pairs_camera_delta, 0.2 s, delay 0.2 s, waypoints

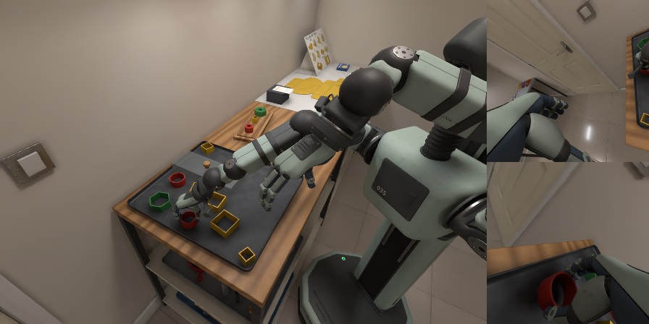R -182 187 825, 0 78 62, -99 -9 11, 47, tips 13 10 104, 20 69 105, 5 69 105, -8 34 53. L 81 52 450, 1 78 63, 94 -22 27, 81, tips 13 10 103, 18 -89 104, 3 -89 105, -11 -90 102. Base. Camera 1547, 0 -78 -63

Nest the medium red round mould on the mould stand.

R: position x=+3 y=-49 z=-30 grip=-14 thumb thumb_x=+1 thumb_y=+11 thumb_z=-1 index index_x=-1 index_y=-5 index_z=+0 middle middle_x=+0 middle_y=-7 middle_z=-1 ring ring_x=+0 ring_y=+0 ring_z=-2 | L: position x=+0 y=-1 z=+0 rotation rx=+0.0 ry=+0.0 rz=+0.1 | base forward=+0 left=+0 turn_left=+0.0
